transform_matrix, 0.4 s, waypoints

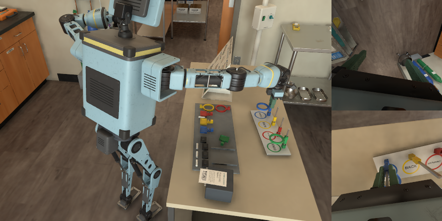R 524 -624 87, 0 -1 -100, -79 -61 0, 13. L 336 401 246, 8 22 -97, -6 97 21, 110. Base. Camera -812 -931 992, 62 50 -60, 62 -78 -1
right matrix: 0.610 -0.793 -0.001 0.524 -0.793 -0.610 -0.005 -0.624 0.003 0.004 -1.000 0.087; gripper: 0.013
left matrix: -0.995 -0.059 0.081 0.336 -0.040 0.975 0.219 0.401 -0.092 0.214 -0.972 0.246; gripper: 0.110
base: 0.000 0.000 0.000

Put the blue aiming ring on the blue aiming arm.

right matrix: 0.610 -0.793 -0.002 0.524 -0.793 -0.610 -0.004 -0.624 0.002 0.004 -1.000 0.086; gripper: 0.029
left matrix: -0.994 -0.061 0.088 0.336 -0.039 0.973 0.227 0.401 -0.100 0.222 -0.970 0.246
